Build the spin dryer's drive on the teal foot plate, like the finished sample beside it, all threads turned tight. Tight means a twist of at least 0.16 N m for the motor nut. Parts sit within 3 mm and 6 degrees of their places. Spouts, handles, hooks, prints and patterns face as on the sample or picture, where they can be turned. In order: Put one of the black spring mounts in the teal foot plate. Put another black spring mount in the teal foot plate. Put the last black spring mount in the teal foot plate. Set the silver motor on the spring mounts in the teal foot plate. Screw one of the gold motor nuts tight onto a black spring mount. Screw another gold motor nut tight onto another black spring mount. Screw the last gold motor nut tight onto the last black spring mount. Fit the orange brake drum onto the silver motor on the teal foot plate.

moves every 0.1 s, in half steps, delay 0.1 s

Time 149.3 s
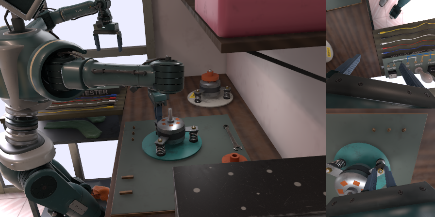C526 R489640515500600500464500593022e501570443 L431593611501600500407501536110e358555621

R500500500500426500500
R502500499500462500486
R500500500500506500500
R500500500500546500500
R500500500500574500500e501496502
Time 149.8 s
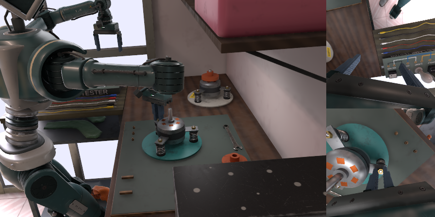C526 R489640515500600500423500564014e501570443 L431593611501600500407501536110e358555621

R500500500500592500500
R500500500500600500500
R500500500501602502500
R500500500501600502500e500498500
R500500500500600500500
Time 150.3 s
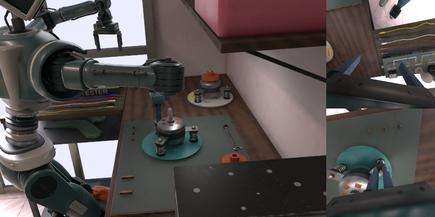C526 R489640516500600500497500600013e501570443 L431593611501600500407501536110e358555621

R500500500500602500500
R500500500500602500500
R499500498500600500500
R499500498501600502500
R499500498502600499500e500498496
